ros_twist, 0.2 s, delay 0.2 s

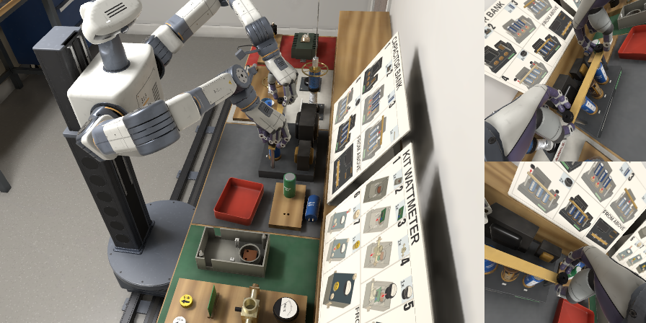R 524 -82 143, 0 1 -100, 98 -18 0, 30, tips 16 24 125, 24 69 125, 7 69 125, -10 40 66, -22 39 59. L 523 120 143, 0 1 -100, -81 59 1, 30, tips 14 -24 124, 24 -69 125, 6 -70 125, -10 -40 66, -21 -39 59. Base. Camera 673 -1024 986, -18 70 -69, 98 19 -7

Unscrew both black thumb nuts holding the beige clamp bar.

right_twist: {linear: {x: 0.002, y: 0.002, z: -0.002}, angular: {x: 0.01, y: 0.02, z: -1.87}}
right_gripper: {position: 0.030}
right_thumb: {thumb_x: 0.000, thumb_y: 0.000, thumb_z: 0.000}
right_index: {index_x: 0.000, index_y: 0.000, index_z: 0.000}
right_middle: {middle_x: 0.000, middle_y: 0.000, middle_z: 0.000}
right_ring: {ring_x: 0.000, ring_y: 0.000, ring_z: 0.000}
right_little: {little_x: 0.000, little_y: 0.000, little_z: 0.000}
left_twist: {linear: {x: -0.002, y: 0.004, z: 0.003}, angular: {x: 0.01, y: 0.02, z: -1.81}}
left_gripper: {position: 0.030}
left_thumb: {thumb_x: 0.000, thumb_y: 0.000, thumb_z: 0.000}
left_index: {index_x: 0.000, index_y: 0.000, index_z: 0.000}
left_middle: {middle_x: 0.000, middle_y: 0.000, middle_z: 0.000}
left_ring: {ring_x: 0.000, ring_y: 0.000, ring_z: 0.000}
left_little: {little_x: 0.000, little_y: 0.000, little_z: 0.000}
cmd_vel: {linear: {x: 0.000, y: 0.000}, angular: {z: 0.00}}
